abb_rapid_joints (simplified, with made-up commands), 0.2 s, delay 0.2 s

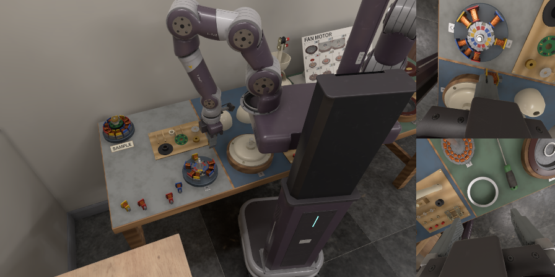R joints 40 -4 41 126 0 18 -40, 233 -332 248, 0 0 -100, 0 -100 0, 94. L joints 80 25 42 133 -3 -21 32, 93 350 138, 1 0 -100, 94 33 1, 2. Torso joints 813. Base. Camera -665 403 967, 68 -3 -73, -8 -100 -3
T_ROB_R: MoveAbsJ [40.0,-4.0,40.9,125.8,0.2,17.5,-40.2], v10, fine, tool0;
T_ROB_R: g_MoveTo 94.0;
T_ROB_L: MoveAbsJ [79.7,25.2,42.2,133.5,-2.5,-20.8,31.9], v10, fine, tool0;
T_ROB_L: g_MoveTo 1.9;
Set_torso [813.1];
Set_base [0.0,0.0,0.0];

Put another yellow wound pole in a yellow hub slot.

T_ROB_R: MoveAbsJ [39.9,-4.1,40.9,125.8,-0.1,17.4,-39.8], v10, fine, tool0;
T_ROB_L: MoveAbsJ [107.8,30.9,39.4,124.4,0.2,-15.0,-2.2], v600, fine, tool0;
T_ROB_L: g_MoveTo 0.0;
Set_base [0.1,-0.2,0.0];
